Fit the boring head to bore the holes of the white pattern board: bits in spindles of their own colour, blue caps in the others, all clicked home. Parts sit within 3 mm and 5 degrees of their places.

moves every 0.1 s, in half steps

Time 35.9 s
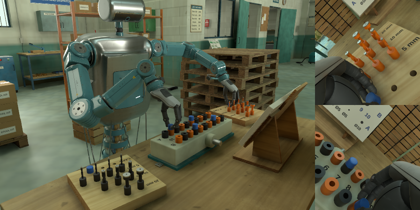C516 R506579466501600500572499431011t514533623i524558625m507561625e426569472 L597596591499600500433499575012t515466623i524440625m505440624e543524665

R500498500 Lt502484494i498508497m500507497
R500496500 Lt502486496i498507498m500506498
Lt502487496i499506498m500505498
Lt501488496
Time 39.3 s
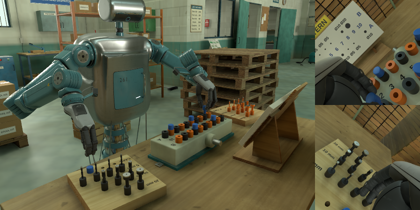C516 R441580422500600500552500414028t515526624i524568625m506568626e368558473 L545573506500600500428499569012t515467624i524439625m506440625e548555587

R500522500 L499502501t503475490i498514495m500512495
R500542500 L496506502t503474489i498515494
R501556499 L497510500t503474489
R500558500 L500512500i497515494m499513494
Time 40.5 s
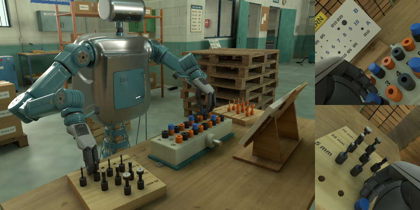C516 R441596421500600500552500414025t515526624i524567625m506566625e367564479 L544578506500600500428500569011t515466624i524440625m506440625e547558588

L500524500
Rt500504500i500496500m500496500 L500522500
Ri500496500 L500530500
Rt500503500 L501536501t504471487i498514494
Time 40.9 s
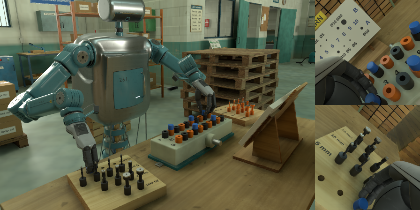C516 R440595422500600500552500414017t515530624i524563625m506562625e367564479 L544579506500600499428501569011t514467624i523441625m505440624e547559589

Rt500506498i500497499m500497499 L501536501
Rt502517494i499492497m499492496
Rt503525490i498488495m499488494 L501524501
Rt502522492i498489496 L501510501
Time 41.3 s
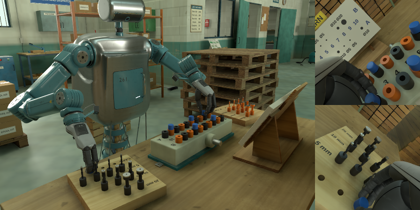C516 R440595422500600500552500414012t516534623i524561625m506560624e367564479 L544579506500600499428501569011t514467623i523441624m505441624e547559589

Ri498488496 L500502500
L500496500
Rt502520492i498489496m500490496 L500496500
Rt502518494i498491497m500491497
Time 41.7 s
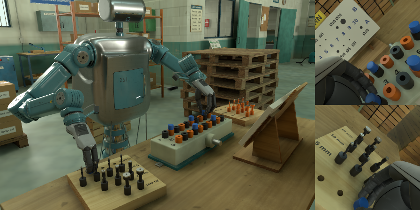C516 R441595421500600500552500414012t515534623i524561625m506560624e367564479 L544579506500600500428499569011t515467623i523441624m505440625e547559588

Rt502516494i498492497m500492497
Rt502514495i498493498m500493497
R500500500t501511497i499494499m500495498 Lt503477491i498511496m500511495
R500488500t501509498i499495499m500496499 Lt501492498i500504499m500504499
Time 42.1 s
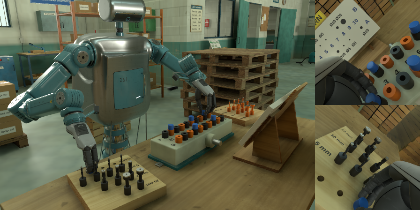C516 R441595421500600500552500414013t515533623i524561625m506560625e367564479 L544579506500600500428500569012t515467624i523440625m505440625e547559588

R503474500m500496498 Lt500501500i500499500m500499500
R509464502 Lt500501500i500499500m500498500
R520460508500498500500 L500496500t500501500i500498500m500498500
R542460516 L503486503t500501500i500498500m500498500
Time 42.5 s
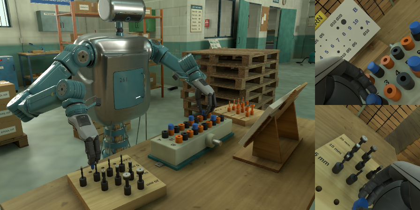C516 R444587422500600500552500415013t515533624i524561625m506560625e368562476 L544578506500600500428500569017t515469624i524438625m505438625e547558588

R562462524500496500500 L508476510t500506500i500495500m500495500
R574466529500494500500 L523476529500498500500i500494500
R579472532500494500500t501511496i499494498m500495498 L536484549500496500500i500496500m501496500e524490548
R584476533500494500500t501513495i499493497m500494497 L551494571500492500500
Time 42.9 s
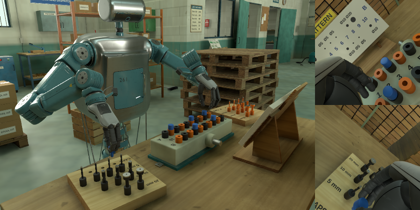C516 R459581429500600500555500417013t515533624i524561625m506560625e380562469 L550574514500600500426500568027t514475624i524432625m506433625e550556593

R586478533500492500500t502515495i499492497m500493497 L560500582500490500500t501500500
R586480533500492500500 L563504585500488500500
R585482534501492499500 L565504586500488500500
R584484533501492499500 L565506586501488501500
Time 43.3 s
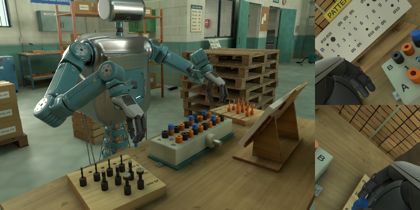C516 R478576436500600501560500420012t515533623i524561625m507560625e398564465 L563574532500600499421500561027t515475624i524432625m506432625e553556612

R584484533499492499500 L565506586501486501500
R585484534499492499500 L562506586501486499500e501476591
R585486534500492500500 L562506586501488499500
R585488534500492500500 L565508586500488500500
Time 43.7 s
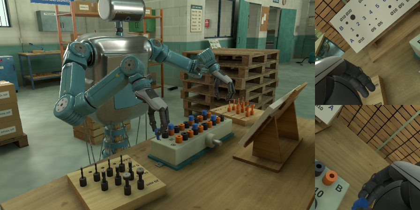C516 R496573443500600500565500424012t515533623i524561625m507560625e416563465 L577576550500600500416500554027t515475624i524432625m506432625e554551631

R582490532500494500500 L563510585500488500500
R571494526500496500500 L556512575500490500500
R556498521500496497500 L545514563500494500500
R538504515 L532516542500496500500
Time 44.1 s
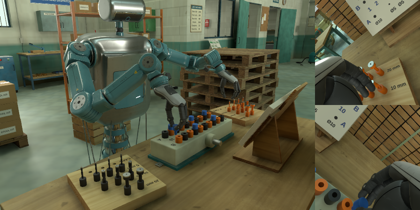C516 R509572448500600500567500426012t515533623i524561625m507560625e430561467 L587578564500600500413500549027t515475624i524432625m506432625e551545647

R523508510 L520516526
R512506505500500500500 L509512511
hold
hold
R499502499
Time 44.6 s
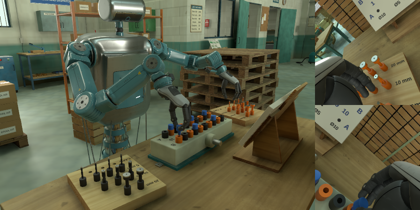C516 R512573449500600500567500426012t515533623i524561625m507560625e432561468 L590580568500600500412500548027t515475624i524432625m506432625e550544650

Rt502518494i498491497m499491496 L499504499
R497502497t503524490i497488495m499488494 L499522499
R497504497t503525490i497487495 L500544500
R497508497t503525490i498486495m499487494 L500556500
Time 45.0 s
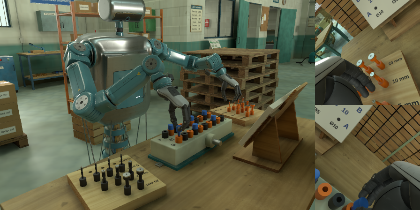C516 R512574449500600500567500426012t515534623i523561625m506560625e432562468 L590585567500600500412500548027t515475624i524432625m506432625e549545650

R499510499i498485495 L500558500
R500512500 L500550500
R500514500 L500538500
L500520500
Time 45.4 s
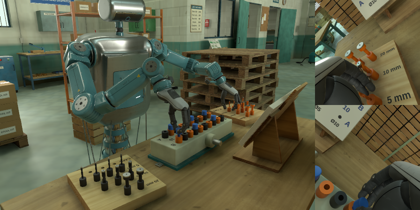C516 R511576449500600500567500426011t515534623i524561625m505559624e431563469 L590595567500600500412500548027t515475624i524432625m506432625e547549650

hold
hold
R500510500t503527489i497485494m500487494 Lt500498500i500501500m500502500
R500520500 L500498500t500496500i500504500m500504500
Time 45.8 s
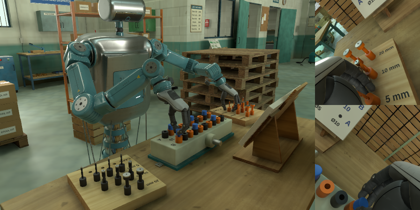C516 R511577449500600500567500426011t515534623i524561625m505559624e430563469 L590596567500600500412500548027t515474624i524432625m506433625e547549650

R500524500
R500524500t503528488 Lt500497500i500504500m500504500
R500530500 Lt500497500i500504500m500504500
R499536499 L501502499t500497500
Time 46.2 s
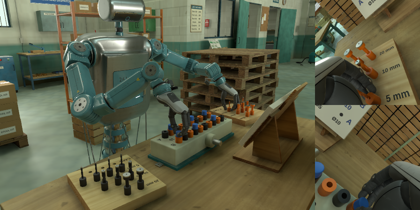C516 R512579449502600499567498426011t515534624i524560625m505559624e430564470 L589595568500600500412500548018t515470624i524437625m506438625e547549650

R499538499 Lt500497500
R499536499 Lt500495499i500502499m500503499
R499524499 Lt501487496i499506498m500506497
R499512499 Lt501490497i499505499m500504498
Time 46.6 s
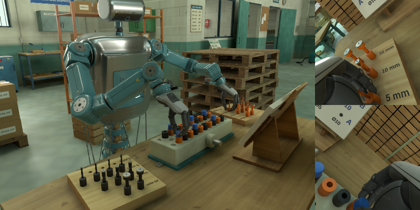C516 R512579449502600499567498426011t515533623i524560625m505559624e429565470 L589596568500600500412500548012t516467624i524439625m506440624e547549650

R500504497 Lt501490497i499505499m500504499
R500498497 Lt501488496i499506498m500505498
R499498499 Lt501486496i499507498m500506498
Lt501484495i499508497m499507497
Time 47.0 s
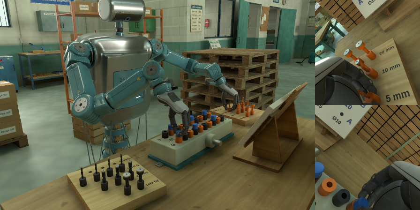C516 R511579449500600500567500426011t515533624i524560625m505559625e430564469 L590596568500600500412500548011t516467624i524440625m507441624e547549650

Li498508497m499507497
R501498499 Li498508498
Lt501491497i499504499m500503499
Lt501492498
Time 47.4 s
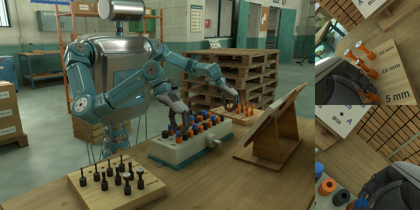C516 R511579449500600500567500426011t515534624i524560625m505559625e430564469 L590596568500600500412500548011t515467624i523440625m506441624e547549650

R499496499 Lt501493498i500504499
Lt501494498i500503499m500502499
R500494497
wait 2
R500500500 Lt501493498
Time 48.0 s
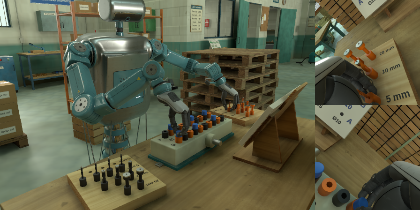C516 R511578449500600500567500426011t515534624i524561625m505559625e430564469 L590596568500600500412500548012t515468624i524440625m506441624e547549650

hold
Li499503499
hold
Rt502518494i498491497m500492496 L500494500t501490498i499505499m500504499
Rt500503499i500498499m500498499 L500478500t501489497
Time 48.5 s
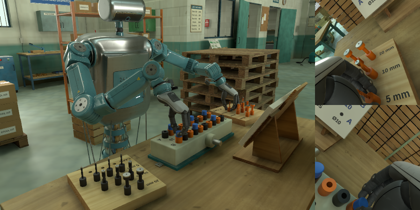C516 R511579449500600500567500426011t515533624i524561625m505559625e430564469 L590595568500600500412500548012t515467624i524440625m506441625e547549650

Rt500499500i500501500m500501500 L497462494t501489497i499506498
Rt500499500i500501500m500502500 L486448482t501489497i499507498m500506498
R499496499t500499500i500502500m500502500 L473444464500502500500t501487496i498508497m500507497
R499486499t500498500i500502500m500502500 L455446443500506500500t502485495i498508497m500507497
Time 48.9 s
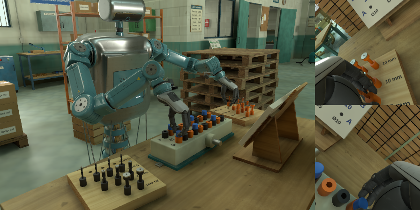C516 R511578449500600500567500426016t515531624i524563625m505561625e430564469 L587586564500600500412500548011t515467624i524440625m506441625e549548647

R494478495t500494500i500506500m500507500 L441452428500508500500t502483495i498509497m500508497
R483480489500504500500 L435460420500508500500t502483494
R468486482500508500500i500503500m501505500 L434466418501510501500
R453494474500512500500 L434470418501512501500
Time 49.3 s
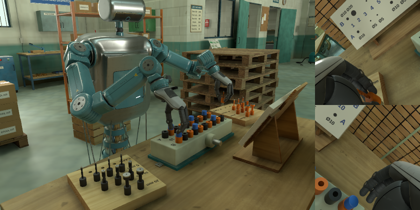C516 R508574447500600500565500424028t515525624i524568625m506568625e429563468 L574577548500600500416500554010t516466624i524440625m506441625e553554630

R443498467500516500500 L432474417500512500500
R437500465500520500500 L432478417500512500500
R439502463500524500500 L431480415500514500500e498500407
R440504465501526501500 L432480414500514500500
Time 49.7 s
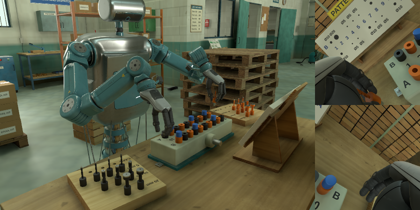C516 R495574439501600500554500416028t515525624i524568625m506568625e420564466 L559572530500600501421499561010t516466624i524440625m506441625e553556609

R439504466501526501500 L434480415499514501500
R440504465500524500500 L432482417499514501500
R440506465499524501500 L431484415499514499500
R437506465499524501500 L431486415499514499500
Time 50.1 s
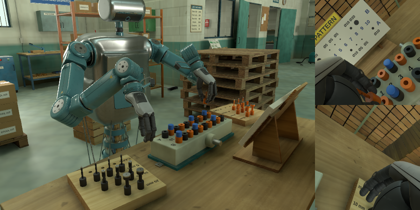C516 R483575432500600500537500407028t515525624i524568625m506568625e412565465 L545568512500600500428500569010t516466624i524440625m506441625e549554589

R437508465500524500500 L431488415499512501500e471482416
R442510466500520500500 L431492415499512501500e475464423
R449512470500516500500 L432494414500512500500e483444430
R459512476500510500500 L431500415499510499500e480436433
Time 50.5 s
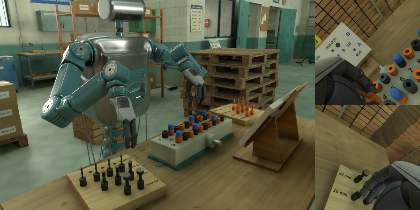C516 R470577425500600500523500403028t515525624i524568625m506568625e403565465 L530566494500600501434499575010t516466624i524440625m506441625e544547573

R471514484501506501500 L434510421497508500500e467454438
R483512489499504501500 L444520430499508501500e459482447
R490510493 L458528448e461500462
L476532470
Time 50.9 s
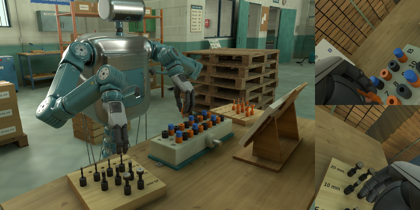C516 R466580422500600500520500402028t515525624i524568625m506568625e399565466 L518570479500600501438499578010t516466624i524440625m506441625e536541561

L490526488
Lt500489497i499508498m499506497
R501502501 L501504499t500490497i499507498
hold
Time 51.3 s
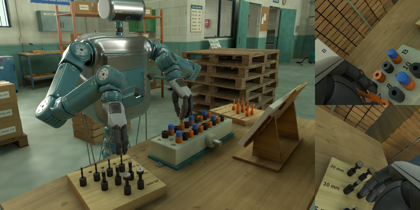C516 R466580422500600500520500402028t515525624i524568625m506568625e399565466 L517573477500600500438500578011t515467624i524440626m506442625e535543560

hold
R500522500 L499502501t501486496i499507497m500506497
R500544500 L500504500t502481493i498510496m500509496
R499558501 L500508500
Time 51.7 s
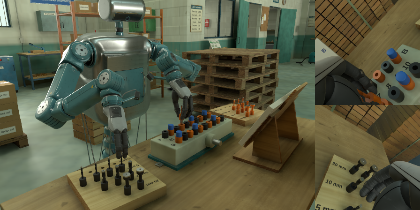C516 R466584422500600500520500402028t515525624i524568625m506568625e398567468 L517574477500600500438500578010t515467624i524441625m506442625e534543561

R500558500e485514513 L500512500t502480493i498511497m500510496
R500550500 L500514500
R500538500 L500512500i498511496
R500520500 L500508500
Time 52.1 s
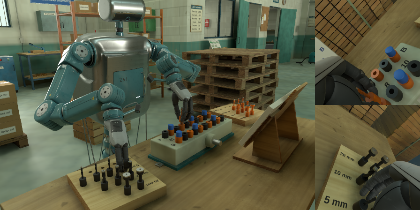C516 R466595422500600500520500402028t515525624i524568625m506568625e395570470 L517576477500600500438500578010t515466624i524441626m506442625e534544561

Lt502477491i497512495m499511494
R500500500 Lt503475490i497513495m499512494
Lt503472488i497514494m499514493
Rt500502500i500498500m500498500 L500506500
